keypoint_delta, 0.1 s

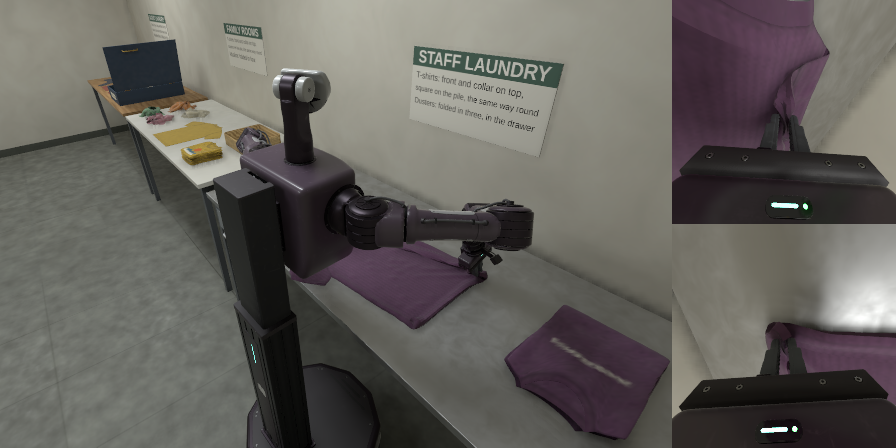R 450 852 1013, 29 93 23, -74 37 -56, 11. L 66 849 1328, 55 75 37, 38 -61 69, 14. Base. Camera 1693, -2 54 84, 100 4 0

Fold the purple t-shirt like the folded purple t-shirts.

R497493497524488519476512482 L496495497508487514494511487
